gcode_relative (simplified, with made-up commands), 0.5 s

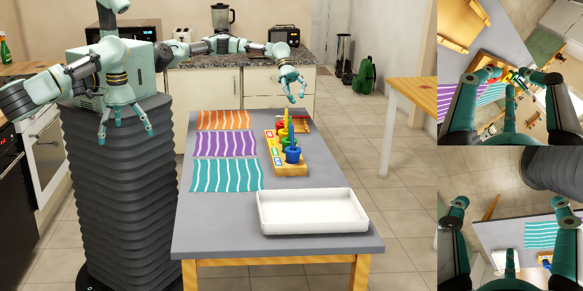R 342 -248 252, 0 0 -100, 0 100 0, 142, tips 0 -82 147, 71 41 147, -71 41 147. L 483 565 160, 59 -45 -67, 79 48 37, 34, tips 0 25 147, 22 -13 147, -22 -13 147. Base. Camera 1314 -1033 739, -56 72 -41, 80 60 -3

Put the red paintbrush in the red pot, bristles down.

T2 G91 G1 X-17.7 Y42.1 Z-12.9 A6.6 B14.2 C13.0 S34.4
